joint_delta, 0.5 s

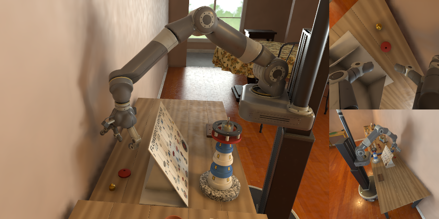R joints -25 53 17 77 -37 63 54, 601 374 171, 2 -4 -100, 91 -40 3, 51, tips 0 -38 160, 30 124 158, 0 36 162, -30 124 157. Torso joints 784. Base. Camera 158 1155 759, 29 -85 -43, -94 -33 1

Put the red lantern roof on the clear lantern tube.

R483603461461535404624501t500500500i500501499m500500500r500501499 B500500500
